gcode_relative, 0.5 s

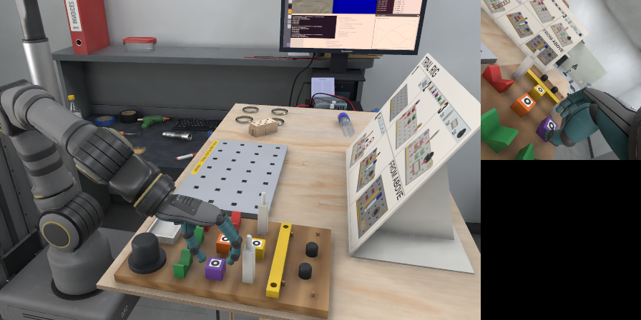R 434 -155 54, 25 0 -97, 97 0 25, 35, tips 13 16 105, 18 63 105, 4 63 105. Base. Camera 576 -590 438, -21 87 -44, 97 23 -1

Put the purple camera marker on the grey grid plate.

G91 G1 X0.0 Y0.2 Z-10.6 A0.0 B0.0 C0.0 S35.1
